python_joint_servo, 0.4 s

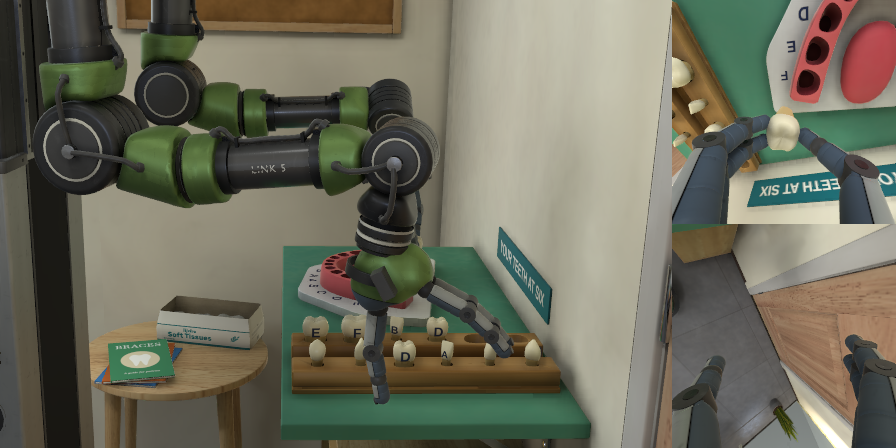R joints 6 -4 101 0 -107 0, 488 -264 169, 50 -5 -87, 86 -9 50, 126, tips 0 -75 146, 12 74 147, -12 74 147. L joints 7 -10 103 -33 -75 -102, 438 308 145, 12 -8 -99, 21 98 -6, 28, tips 0 23 145, 12 -22 147, -12 -22 146. Torso joints 845. Base. Camera 473 -1195 581, -10 96 -27, 99 11 2
right.servo_j([0.106, -0.065, 1.768, -0.002, -1.876, -0.007])
right.gripper.move(0.126)
right.move_thumb(0.000, -0.075, 0.146)
right.move_index(0.012, 0.074, 0.147)
right.move_middle(-0.012, 0.074, 0.147)
left.servo_j([0.115, -0.172, 1.792, -0.584, -1.316, -1.789])
left.gripper.move(0.028)
left.move_thumb(0.000, 0.023, 0.145)
left.move_index(0.012, -0.022, 0.147)
left.move_middle(-0.012, -0.022, 0.146)
torso.move(0.845)
base.move(0.000, 0.000, 0.000)

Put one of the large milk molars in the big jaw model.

right.servo_j([0.105, -0.062, 1.764, -0.002, -1.876, -0.006])
left.servo_j([0.378, -0.328, 1.897, -0.442, -1.061, -2.147])
left.gripper.move(0.013)
left.move_thumb(0.000, 0.012, 0.142)
left.move_index(0.012, -0.013, 0.144)
left.move_middle(-0.012, -0.015, 0.144)
